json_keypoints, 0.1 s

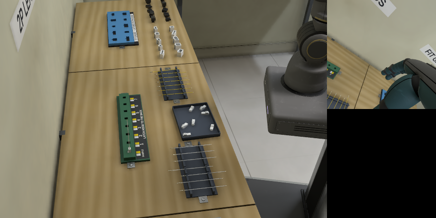R 454 -101 1257, 0 0 -100, 100 0 0, 81, tips 13 -10 103, 18 89 104, 3 90 105. Base. Camera 364 1084 1647, 12 -77 -63, -99 -16 0
{"arm": {"points": [453.5, -100.6, 1377.1, 403.3, -100.7, 1257.1, 503.9, -100.7, 1257.1], "thumb": [12.6, -10.3, 103.3], "index": [17.8, 89.0, 104.3], "middle": [3.4, 89.6, 105.3]}, "base": [0.0, 0.0, 0.000]}

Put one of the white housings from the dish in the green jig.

{"arm": {"points": [453.4, -100.5, 1377.6, 403.2, -100.6, 1257.6, 503.8, -100.6, 1257.6], "index": [15.8, 89.0, 104.3], "middle": [3.4, 72.6, 102.8]}, "base": [0.1, 0.0, 0.000]}
